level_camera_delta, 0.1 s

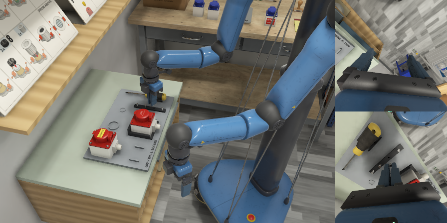R -76 947 1046, 0 100 0, 70 0 -71, 8. L 27 901 601, 0 100 0, 46 0 -89, 94. Base. Camera 1025, -1 69 72, 100 1 0

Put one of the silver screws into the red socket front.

R500473487500483500492 L500500500 B500500500
